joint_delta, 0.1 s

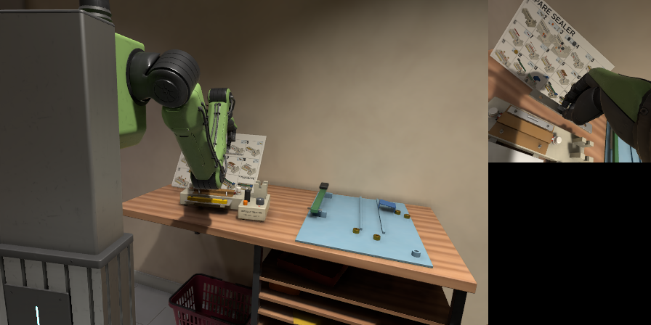R joints 33 4 117 -113 3, 553 -182 1053, 2 -2 -100, 100 -8 2, 0, tips 15 39 124, 24 54 125, 6 54 125, -10 43 56. Torso joints 737. Base. Camera -593 -435 1235, 97 15 -20, 16 -99 4

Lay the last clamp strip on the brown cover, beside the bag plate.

R502500493504500500t501510497i499496498m499495497r500500500 B462499526
